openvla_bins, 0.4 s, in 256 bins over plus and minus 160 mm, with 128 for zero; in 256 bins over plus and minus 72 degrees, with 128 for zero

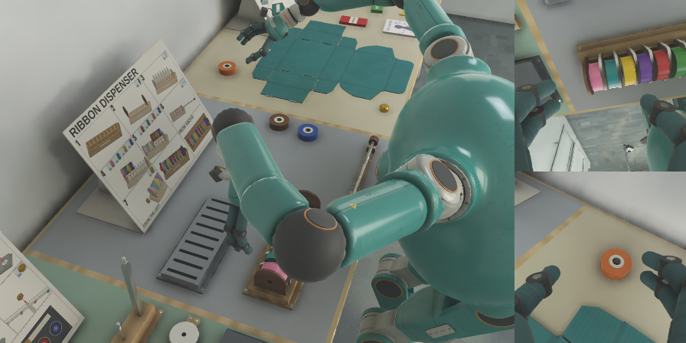R -34 -386 1690, -80 50 33, -22 -75 63, 87, tips 0 -52 146, 12 52 147, -12 51 147. L 3 111 1049, 19 78 60, 58 -58 57, 88, tips 0 52 145, 12 -54 146, -12 -51 147. Base. Camera 1750, -1 -73 -68

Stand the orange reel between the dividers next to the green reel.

97 126 150 129 132 147 175 128 128 128 128 128 128 128 128 128 103 143 94 129 82 99 177 128 128 128 128 128 128 128 128 128 128 128 128
